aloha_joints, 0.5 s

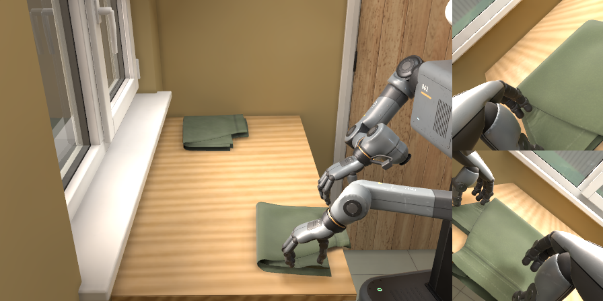R joints 41 3 -61 103 -3 -108 79, 479 123 84, 7 3 -100, 99 -15 6, 42, tips 17 17 123, 26 76 124, 6 76 125, -15 76 121. L joints 32 67 -38 99 64 -51 14, 637 313 41, 0 0 -100, -94 35 -1, 55, tips 17 -11 124, 27 -82 125, 6 -82 124, -16 -82 121. Torso joints 592. Base. Camera 1008 1294 880, -15 -88 -45, -98 17 -2
[0.561, 1.175, -0.665, 1.736, 1.111, -0.883, 0.252, 0.58, 0.017, -0.011, 0.124, 0.027, -0.082, 0.125, 0.006, -0.082, 0.124, -0.016, -0.082, 0.121, 0.711, 0.044, -1.068, 1.802, -0.053, -1.879, 1.383, 0.44, 0.017, 0.017, 0.123, 0.026, 0.076, 0.124, 0.006, 0.076, 0.125, -0.015, 0.076, 0.121, 0.592, 0.000, 0.000, 0.000]

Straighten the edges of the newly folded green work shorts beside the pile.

[0.557, 1.152, -0.679, 1.694, 1.105, -0.855, 0.226, 0.58, 0.017, -0.010, 0.124, 0.027, -0.082, 0.125, 0.006, -0.083, 0.124, -0.016, -0.082, 0.121, 0.947, 0.186, -1.008, 1.667, 0.298, -1.776, 1.407, 0.44, 0.017, 0.017, 0.124, 0.026, 0.076, 0.124, 0.006, 0.076, 0.125, -0.015, 0.076, 0.121, 0.592, 0.000, 0.000, 0.000]
